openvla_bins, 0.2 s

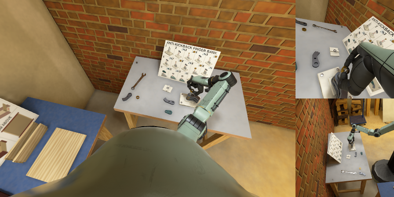R 314 -53 906, -15 57 81, -47 -76 45, 9, tips 22 36 128, 24 75 131, 8 54 77, -13 51 69. Base. Camera 1709, 0 -53 -85

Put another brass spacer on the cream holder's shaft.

128 134 137 126 125 130 0 128 128 128 128 128 128 128 128 128 128 128 128 128 128 128
